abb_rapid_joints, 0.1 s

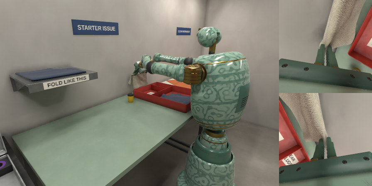R joints 97 4 -72 39 71 -70 -39, 799 -90 216, 69 7 -72, 72 7 69, 9. L joints 101 5 -84 47 74 -77 -15, 779 85 219, 69 7 -72, -71 -7 -70, 7. Torso joints 266. Base. Camera -399 1091 554, 70 -64 -32, -67 -74 -1
T_ROB_R: MoveAbsJ [97.0,4.3,-71.7,39.1,71.4,-70.0,-39.0], vmax, fine, tool0;
T_ROB_R: g_MoveTo 8.6;
T_ROB_L: MoveAbsJ [100.9,5.1,-84.0,46.8,73.6,-77.2,-14.5], vmax, fine, tool0;
T_ROB_L: g_MoveTo 7.1;
Set_torso [265.7];
Set_base [0.0,0.0,0.0];

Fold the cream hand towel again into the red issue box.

T_ROB_R: MoveAbsJ [94.8,5.6,-72.4,41.8,69.4,-68.6,-37.3], vmax, fine, tool0;
T_ROB_R: g_MoveTo 5.5;
T_ROB_L: MoveAbsJ [99.0,5.8,-84.8,48.6,71.3,-75.9,-12.7], vmax, fine, tool0;
T_ROB_L: g_MoveTo 4.1;
Set_base [0.1,-0.1,0.0];
